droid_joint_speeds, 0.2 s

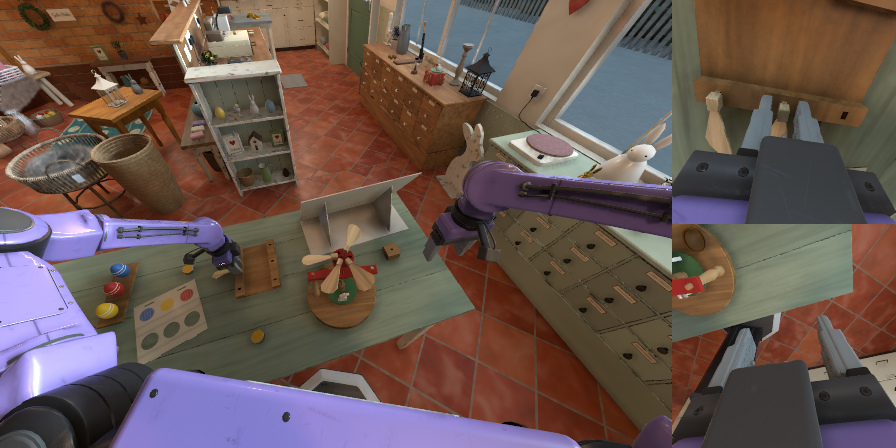R joints 142 45 38 118 -40 -79 55, 441 -210 1069, 0 0 -100, 32 -95 0, 70. L joints 115 59 20 98 -63 -45 -31, 449 404 825, 3 -6 -100, -91 -42 0, 27. Torso joints 820. Base. Camera 125 10 1530, 62 8 -78, 13 -99 0

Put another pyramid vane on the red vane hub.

[0.00, -0.01, 0.00, 0.00, 0.00, 0.00, 0.00, 0.25, -0.01, -0.01, 0.01, -0.02, 0.03, -0.02, -0.02, 1.00, 0.000, 0.000, 0.000, 0.00]
